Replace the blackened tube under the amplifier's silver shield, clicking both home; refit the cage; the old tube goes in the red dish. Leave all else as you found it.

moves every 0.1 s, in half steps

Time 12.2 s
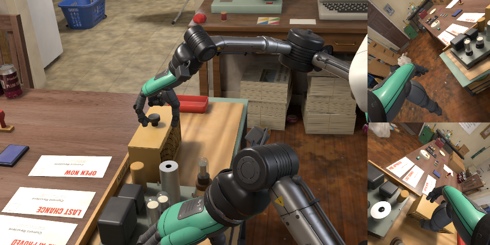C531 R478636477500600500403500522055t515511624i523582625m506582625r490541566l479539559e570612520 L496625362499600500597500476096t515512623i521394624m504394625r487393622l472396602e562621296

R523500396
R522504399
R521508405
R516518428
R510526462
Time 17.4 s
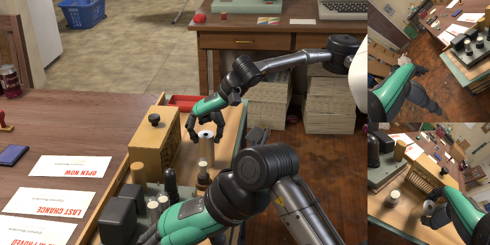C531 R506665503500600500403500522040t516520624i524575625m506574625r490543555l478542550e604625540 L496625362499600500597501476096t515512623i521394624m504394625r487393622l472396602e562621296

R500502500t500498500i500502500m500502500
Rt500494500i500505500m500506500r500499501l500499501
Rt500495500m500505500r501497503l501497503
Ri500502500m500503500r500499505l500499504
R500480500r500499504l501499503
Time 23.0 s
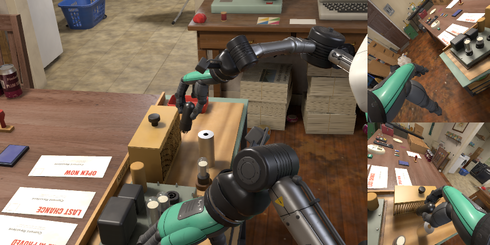C531 R496640499474596494437488577021t515529624i524565625m506566625r490543556l478542551e588616534 L496625362500600500597500476096t515512623i521394624m504394625r487393622l472396602e562621296

R524498588492534510500
R524498588493534511500
R523500591494534513500
R518506594493534511500
R514510599493534511500
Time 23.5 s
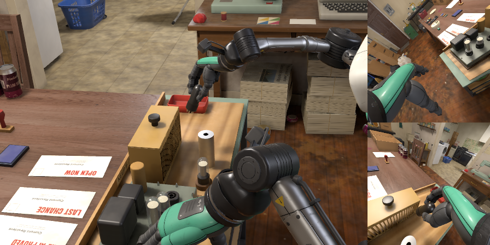C531 R502640524462593497467489594021t515529624i524565625m507566625r490543556l478542551e601620539 L496625362499600500597501476096t515512623i521394624m504394625r487393622l472396602e562621296

R506514601493532511500
R499520600493530511500
R490526598494528510500t502517495i498492498m499490496
R484530595495528507500t502520493i498491497m499489495
R477534595495526507500t502522492i498489497m499487495e495502499
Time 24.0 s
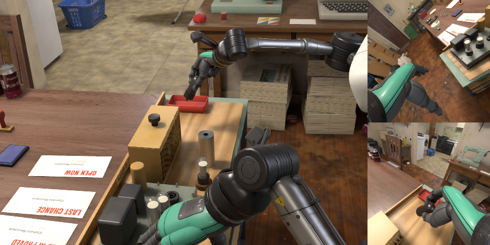C531 R500647551454589503494494600021t515529624i524565625m506566625r490543556l478542551e607624541 L496625362499600500597501476096t515512623i521394624m504394625r487393622l472396602e562621296

R473538592496524509500t502523492m500487495
R473538592496522509500
R472540591495522507500
R471536589496522509500
R473534581496520509500
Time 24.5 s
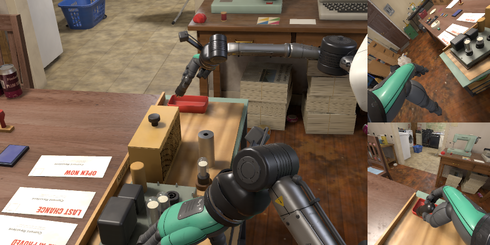C531 R493658577449585510516498599021t515529624i524565625m506566625r490543556l478542551e600625539 L496625362499600500597501476096t515512623i521394624m504394625r487393622l472396602e562621296

R480526561497516506500
R487516538499510505500
R492508518499506503500
R494504510t502520493i498491497m500489496
R498500504t501516495i499493498m500491497
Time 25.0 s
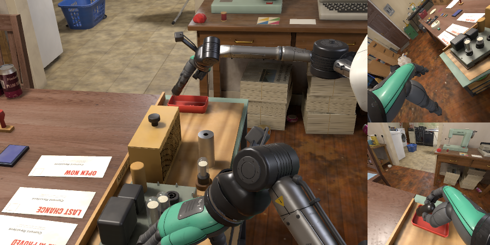C531 R491662585447584512523500597021t515529624i524565625m506566625r490543556l478542551e594627537 L496625362499600500597501476096t515512623i521394624m504394625r487393622l472396602e562621296

hold
hold
R503520501501502502500t501514496i499494498m500492497
R504542502t501512496
R505548501500502500500t501511497i499495499m500493497
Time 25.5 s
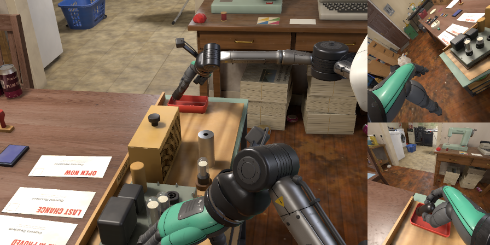C531 R491668586447584513523500597022t515529624i524565625m507566625r490543556l478542551e595628537 L496625362499600500597501476096t515512623i521394624m504394625r487393622l472396602e562621296

R509540499
R514530496t501511497i499496499
R517520497t501508498i499497499m500495498
R515518498t500503500i500499500m500498500
R512520497t500499500i500501500m500501500
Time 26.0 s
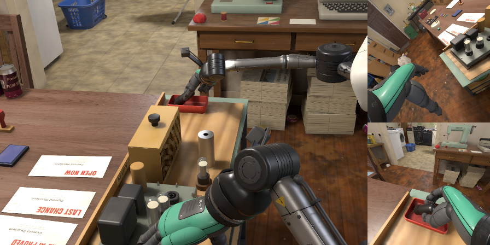C531 R495674585447584513524500597024t515527624i524565625m507566625r490543556l478542551e598631538 L496625362499600500597501476096t515512623i521394624m504394625r487393622l472396602e562621296

R506514499i500501500m500501500
Rt500499500i500502500m500502500
Rt500498500i500503500m500502500
Rt500497500i500503500m500503500
Ri500503500r500499501l500500501
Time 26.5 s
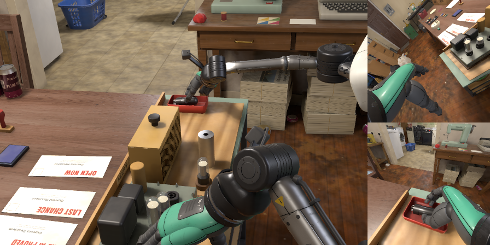C531 R495675585447584513524500597030t515524624i524569625m507570625r490543556l478542551e599631539 L496625362499600500597501476096t515512623i521394624m504394625r487393622l472396602e562621296

Rr500498504l500499504
Rt500499500r500499503l501497504
Rr500498506l500499504
Ri499501500r500499504
R504494500r500500504l500500502
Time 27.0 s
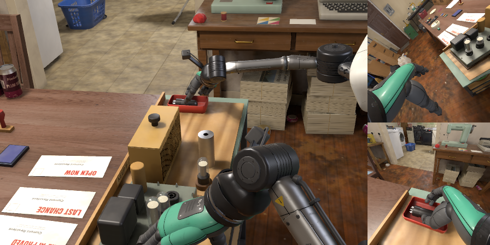C531 R495675585447584513524500597033t515523624i524571625m507571625r490541562l478540556e599631539 L496625362499600500597501476096t515512623i521394624m504394625r487393622l472396602e562621296

R514464496501494497500r500500502
R523432489502488496500t500497500i500503500m500503500r500500502l501500502
R529424462505480493500t500494500i500505500m500506500r500500502
R530434436507472489500r500500502l500500502
R527452419507466489500
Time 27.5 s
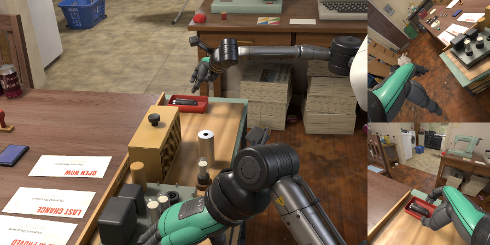C531 R501661577450586509510496599042t515519624i523575625m507576626r490541565l478540558e608627541 L496625362499600500597501476096t515512623i521394624m504394625r487393622l472396602e562621296

R522468411507464489500
R520476407508464486500l501499501
R519476406508464486500
R519474406508464486500
R519476406506464487500
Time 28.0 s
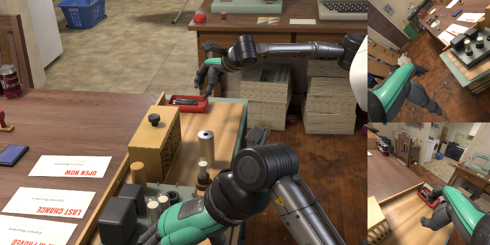C531 R507652549460592500473489595044t515517624i523576625m507577626r490541566l479539560e616625542 L496625362500600500597500476096t515512623i521394624m504394625r487393622l472396602e562621296

R515480408506464487500
R512484410508464486500
R506488411508464486500e486488499
R501490411506464487500e480486498
R498492413506464487500
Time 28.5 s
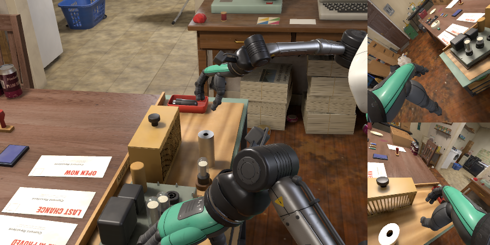C531 R508649524473596495441488580044t515517624i523576625m507577626r490541566l479539560e614623542 L496625362499600500597501476096t515512623i521394624m504394625r487393622l472396602e562621296

R494496415508464486500
R494500418508464486500
R490502420507464489500
R487502419507464489500
R487502419506464487500
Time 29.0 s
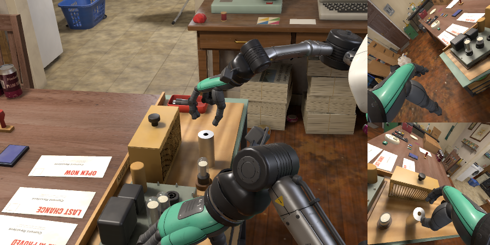C531 R506649501487599495417492555044t515517624i523576625m507577626r490541566l479539560e603622540 L496625362499600500597501476096t515512623i521394624m504394625r487393622l472396602e562621296

R489502418506464487500e450486483
R490502420507466489500e452486482
R488508421507466489500e450486478
R489514425507468489500e453492479
R492522447505478493500
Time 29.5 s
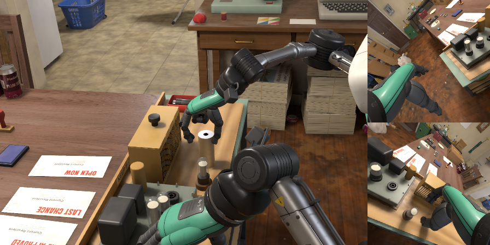C531 R503652481499600500403499526044t515517624i523576625m507577626r490541566l479539560e589618534 L496625362499600500597501476096t515512623i521394624m504394625r487393622l472396602e562621296

R497528472502488496500
R499524491
R501514497
hold
hold
R500500500
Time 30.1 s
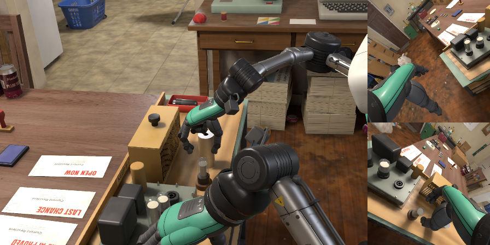C531 R502656478500600500403500523044t515517624i523576625m507577626r490541566l479539560e586620533 L496625362499600500597501476096t515512623i521394624m504394625r487393622l472396602e562622296

hold
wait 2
R502526499500498500500
R504552500t500503500i500498500m500497500
R503560501t500508500i500492500m500491500
R500550500t500512500i500488500m500487500
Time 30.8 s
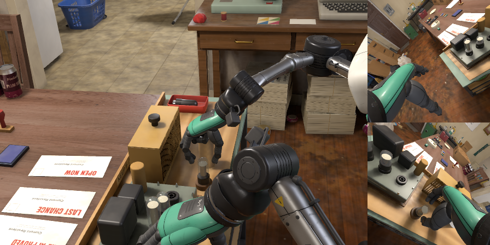C531 R503665478500600500402500522038t515520624i523574625m507574626r490541566l479539560e587623534 L496625362499600500597501476096t515512623i521394624m504394625r487393622l472396602e562622296

R502530499t500511500i500488500m500489500
Rt500505500i500495500
Rm499497498
Rt502514496i499494498m499492496r500500498l500501498
R500498500t503525491i498489496m499487494r500500497l501500497
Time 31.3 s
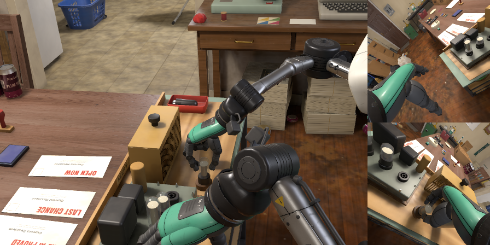C531 R503669478500600500402500522023t515527624i524565625m506565625r490541566l479539559e587625534 L496625362499600500597501476096t515512623i521394624m504394625r487393622l472396602e562622296

R500478500t503528489i498487495m500486494l501500497
R500452500t502528489i498485495m500484494r500500497l501500497
R499426498t502527490r500500497
R493414492l500500498
R478420471r500500497l500500498
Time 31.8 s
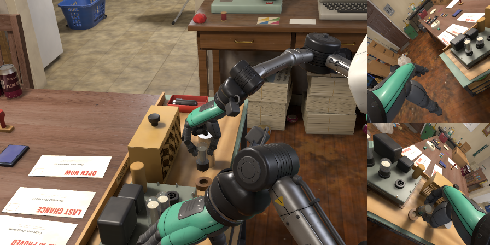C531 R502655478500600500403500522021t515528624i524564625m507565625r490540561l479539555e586620533 L496625362499600500597501476096t515512623i521394624m504394625r487393622l472396602e562622296

R461438446t502526490i498487496m499485494l500500498e442464457
R449464428t502525491i498488496m499486494r500501497l500501498
R442488420t502526491i498487496m499485494l500501498
R443504422t502527490r500501498
R450510430t502528489i497486495l500501499
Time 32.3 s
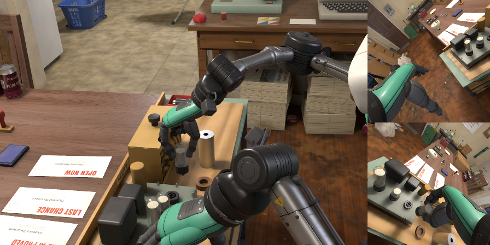C531 R488646459501600500402501522021t515528624i524564625m507565626r490541557l479540552e568614518 L496625362499600500597500476096t515512623i521394624m504394625r487393622l472396602e562622296

R466518453m499484493r499501499
R484524477
R494522494
R499514498t502525491i498488496m499486494r500501499l500501499
Rt501519494i499490497m499488495
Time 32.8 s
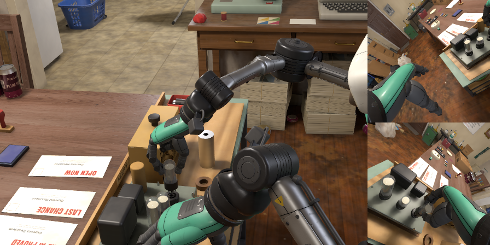C531 R483651453500600500402500522021t515528624i524564625m507565626r490542556l478541551e563615512 L496625362499600500597501476096t515512623i521394624m504394625r487393622l472396602e562622296

Rr500501499
hold
hold
R498508504
R495516503501500497500
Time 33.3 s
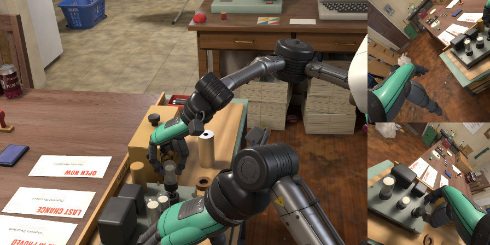C531 R483652453500600500402500522021t515528624i524564625m507565625r490543556l478542550e563616512 L496625362499600500597501476096t515512623i521394624m504394625r487393622l472396602e562622296

R497520502
R500518500
R500522500
R500526500
R500530500
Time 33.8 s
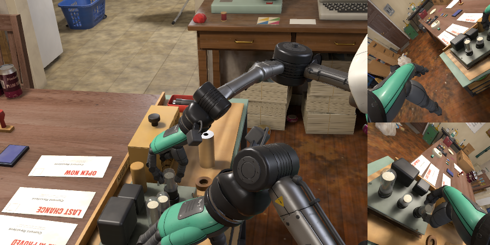C531 R482658453501600500402501522021t515528624i524563625m507564625r490543556l478542550e562618512 L496625362499600500597501476096t515512623i521394624m504394625r488393622l472396602e562621296

R501538502t501522493m499489496
R501538502t502525492i498489496m499487495
Rt503527490i498488496m499486495
Rt503529490i497487496
hold
R499526503m500486495
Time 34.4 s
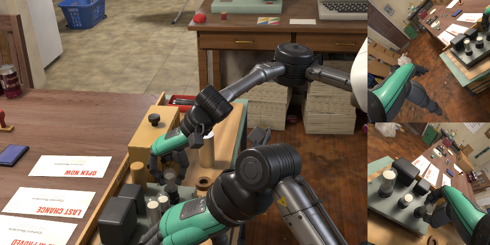C531 R483659453500600500402500522020t515528624i524563625m506563624r490543556l478542550e562619513 L497625362499600500597501476096t515512623i521394624m504394625r487393622l472396602e562622296

R499510503
R501492502
R501490502
hold
hold
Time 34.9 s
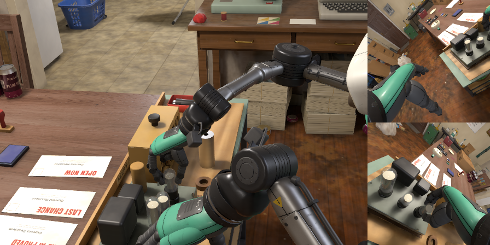C531 R483658453502600500402501522021t515528624i524563625m506564625r490543556l478542550e562618512 L496625362500600500597500476096t515512623i521394624m504394625r487393622l472396602e561622296

hold
R501498502t502522493i498490497m499488496
R501502502t500508498i499496499m500496499
Rt500499500i500501500m500501500
Rt500499500i500501500
Rt500499500i500502500m500502500
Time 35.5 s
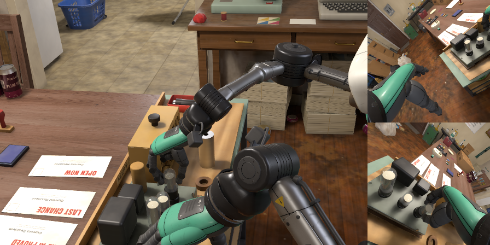C531 R483658453501600500402501522024t515525625i524565626m506565625r490543556l478542550e562618512 L496625362499600500597501476096t515512623i521394624m504394625r487393622l472396602e562621296

R500496500t500498500i500502500m500502500
R500464500t500495500i500506500m500506500r500499501l500499501
R503430505t500498500i500503500m500503500r500499502
R516428532t500494500i500507500m500507500r500498506l501498505
R530446563t500491500i500511500m500510500l501499504
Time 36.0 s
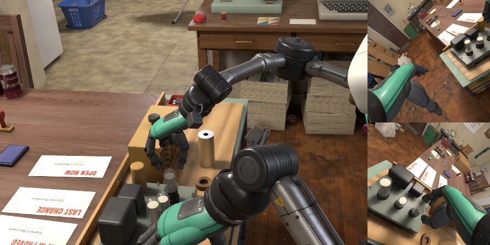C531 R484647456501600500402501522034t515522625i524570626m506571625r490541558l478541552e564614514 L496625362499600500597501476096t515512623i521394624m504394625r487393622l472396602e562621296

R540472588t500490500i500512500m500512500l500500504
R543492598500500500500m500508500r500500502l500499504
R544500599r500500502l501499504
R546500598500500500500r500500502l501499503
R546500598r500500502e581508552
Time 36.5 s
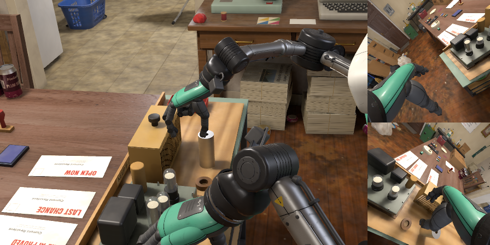C531 R496644481500600500402500522055t515512625i524582626m506582625r490541563l479539559e583616531 L496625362500600500597501476096t515512623i521394624m504394625r487393622l472396602e562622296

R545502597r500500502l500500501
R540516588
R533534576500500500500
R519540544r500500501
R507538517
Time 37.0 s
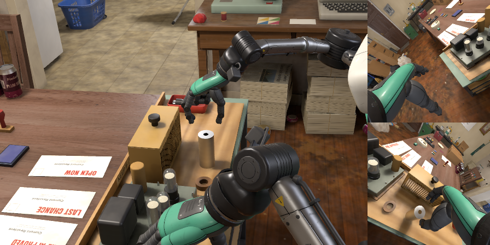C531 R506650502500600500402500522056t515511625i524582626m506582625r490541565l478539560e602621539 L496625362499600500597501476096t515512623i521394624m504394625r488393622l472396602e562622296

R501526502
R500516500
hold
hold
hold
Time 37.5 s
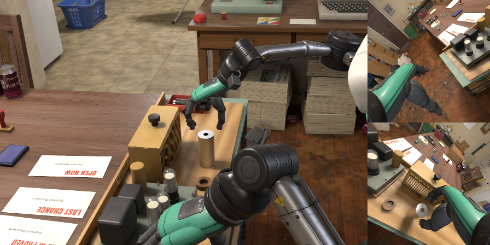C531 R506654503500600500403500522056t515511625i524582626m506582625r490541566l479539560e603622540 L496625362499600500597501476096t515512623i521394624m504394625r487393622l472396602e562622296

R501520497
R500540496t500503500i500497500m500497500
R501546497t500508500i500492500m500491500
R502538499498500501500t500512500i500488500m500488500
R502524499t500503500i500498500m500498500
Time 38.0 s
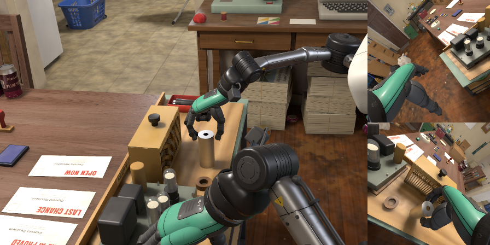C531 R506663502500600500403500522041t515518625i524575626m506574626r490541566l479539560e604625540 L496625362499600500597501476096t515512623i521394624m504394625r487393622l472396602e562622296

Rt501513498i499493499m500494498r500500498l500500498
Rt502525493i498488497m500489496r500500497l501500497
Rt503533489i498483495m500484494
R500496500r500500497l501501497
R500472500t502532489i498481495m499483494r500500497
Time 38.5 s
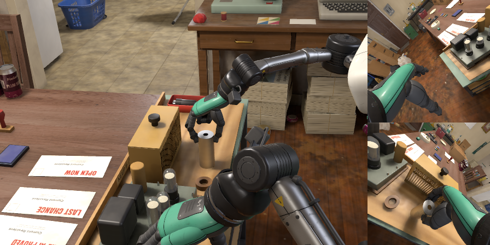C531 R506663502500600500403500522035t516523624i524573625m506573624r490540563l479539557e604625540 L496625362499600500597501476096t515512623i521394624m504394625r487393622l472396602e562622296

R500444500m499483495l500500498
R500416500i498482496r500500497l500500498
R500398500t502531489i498483496m500485495l500500498e484466493
R499392494502500499500t502528491i498484497m500486496r500501497l500501498e478460490
R493396483t502526492i498486497m500487496l500501498
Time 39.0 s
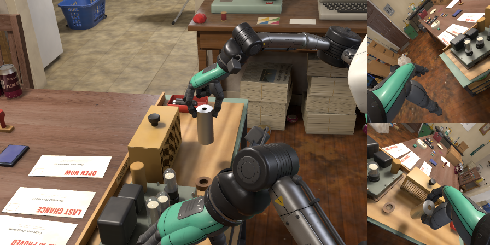C531 R506641502500600500402500522035t515523624i524573625m505572625r490541559l479540553e600618539 L496625362499600500597501476096t515512623i521394624m504394625r488393622l472396602e562621296

R482412457t501524493m501488496r500501498
R471434434t501522494i499487497l500501499
R462460416t501521495i499488498m500489497r499501499l500501499
R458478404t501520495m500490497
R457490400t501520495i498489498r500501499
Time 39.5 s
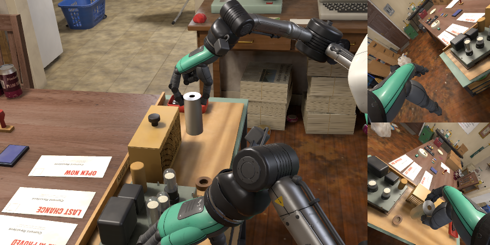C531 R497625483501600500402501522035t515522624i524572626m506572625r490542557l478542551e582609528 L496625362499600500597500476096t515512623i521394624m504394625r487393622l472396602e562621296

R457492400t501519495i498490497m500491497r500501499
R458492401e441470435
R460496403t501521494m500490497e446474432
R465512416t502525493i499487497m500488496
R470536434t502531490i498484496m500486495
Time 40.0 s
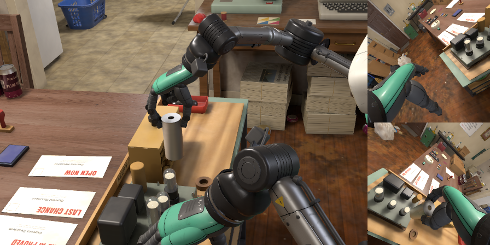C531 R485625457501600500403501522035t515522624i524572625m506572625r490543556l478542551e565604511 L496625362499600500597501476096t515512623i521394624m504394625r487393622l472396602e562622296

R483556463t503533489i498483496m499485495
R496568489m499484495
R501560502
R501544502
R502526499
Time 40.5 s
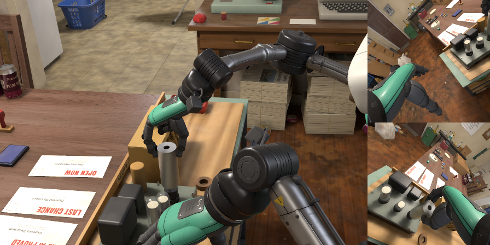C531 R483640453500600500403500522035t515522624i524572625m505572625r490543556l478542551e563609510 L496625362499600500597501476096t515512623i521394624m504394625r488393622l472396602e562622296

R502514499
hold
R501500502
hold
hold
